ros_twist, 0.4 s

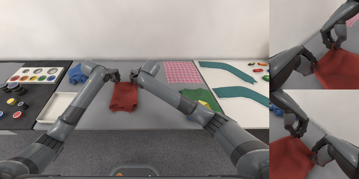R 610 6 830, -1 16 -99, 95 30 4, 1, tips 18 40 122, 25 59 124, 6 58 124, -13 53 121. L 615 117 830, 0 -18 -98, -94 33 -6, 0, tips 17 -46 121, 25 -58 125, 6 -56 124, -13 -52 121. Base. Head 0 50. Camera 127 0 1333, 64 0 -77, 0 -100 0

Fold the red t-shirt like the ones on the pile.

right_twist: {linear: {x: -0.038, y: -0.008, z: 0.092}, angular: {x: 0.00, y: 0.00, z: 0.01}}
right_gripper: {position: 0.000}
right_thumb: {thumb_x: 0.000, thumb_y: 0.000, thumb_z: 0.000}
right_index: {index_x: 0.000, index_y: 0.000, index_z: 0.000}
right_middle: {middle_x: 0.000, middle_y: 0.000, middle_z: 0.000}
right_ring: {ring_x: 0.000, ring_y: 0.000, ring_z: 0.000}
left_twist: {linear: {x: -0.039, y: -0.002, z: 0.091}, angular: {x: 0.00, y: 0.00, z: 0.01}}
left_gripper: {position: 0.000}
left_thumb: {thumb_x: 0.000, thumb_y: 0.000, thumb_z: 0.000}
left_index: {index_x: 0.000, index_y: 0.000, index_z: 0.000}
left_middle: {middle_x: 0.000, middle_y: 0.000, middle_z: 0.000}
left_ring: {ring_x: 0.000, ring_y: 0.000, ring_z: 0.000}
cmd_vel: {linear: {x: 0.000, y: 0.000}, angular: {z: 0.000}}
head: {pan: 0.00, tilt: 0.00}
